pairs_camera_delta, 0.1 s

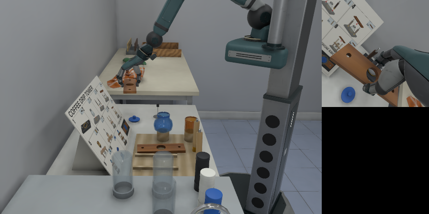R -146 -109 1329, -2 93 37, -100 1 -8, 53, tips 15 14 124, 24 82 125, 6 82 125. Base. Camera 600, 2 -93 -37

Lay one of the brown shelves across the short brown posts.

position x=-45 y=-19 z=+28 rotation rx=+0.0 ry=+3.0 rz=+1.1 grip=-15 thumb thumb_x=+2 thumb_y=+20 thumb_z=-3 index index_x=-1 index_y=-10 index_z=-1 middle middle_x=+0 middle_y=-11 middle_z=-2 | base forward=+0 left=+0 turn_left=+0.0
